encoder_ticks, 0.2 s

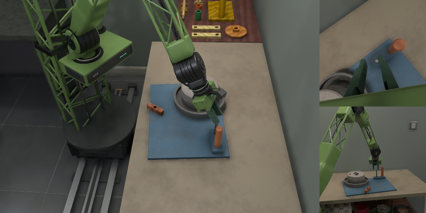R joints 8 34 110 52 14 108, 900 -64 111, 47 14 -87, 27 -96 -1, 30. Torso joints 541. Base. Camera 1260 -788 995, -47 52 -71, 78 63 -5
2135,2435,3298,2641,2213,3282,30,541,0,0,2048

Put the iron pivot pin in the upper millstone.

2137,2453,3300,2733,2192,3195,30,541,0,0,2048
